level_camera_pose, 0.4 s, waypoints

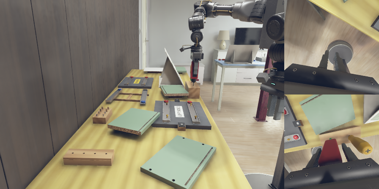R 327 232 1242, 0 100 0, 9 0 100, 64. L 440 263 621, 0 100 0, -13 0 99, 20. Base. Camera 396, 0 30 96, 100 0 0
R582558560500600500509500600064 L610566405500600500487500599020 B500500500

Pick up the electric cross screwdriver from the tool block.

R582558560500600500508500600026 L610566405500600500486500599020
